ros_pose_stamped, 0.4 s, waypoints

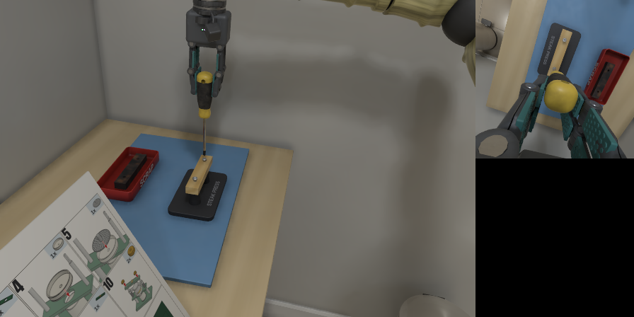R 753 -440 1069, 1 1 -100, 93 36 1, 31. Base. Camera 346 209 1360, 38 -76 -53, -88 -48 7
pose: {position: {x: 0.7534, y: -0.4400, z: 1.0688}, orientation: {x: 0.564, y: 0.826, z: 0.006, w: 0.001}}
gripper: {position: 0.0310}
base: {forward: 0.0000, left: 0.0000, turn_left: 0.000}

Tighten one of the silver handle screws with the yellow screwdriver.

pose: {position: {x: 0.7565, y: -0.4380, z: 1.0688}, orientation: {x: 0.349, y: 0.937, z: 0.006, w: -0.001}}
gripper: {position: 0.0216}
